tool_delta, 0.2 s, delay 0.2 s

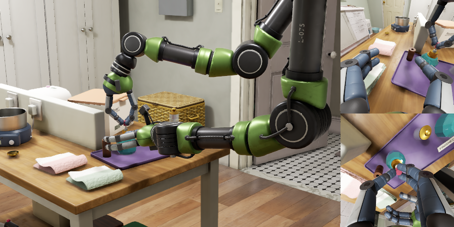R -148 423 1521, 13 99 -1, 99 -13 11, 1, tips 0 -10 145, 12 8 146, -12 9 147. L -150 438 1382, -83 24 51, 53 0 85, 77, tips 0 48 145, 12 -46 147, -12 -47 146. Base. Camera 532, 0 26 97, 100 1 0

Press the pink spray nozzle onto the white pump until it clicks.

R500500504500500500499t500510495i500492496m500491496 L500500500500500500501t500500500i500500500m500500500 B500500500
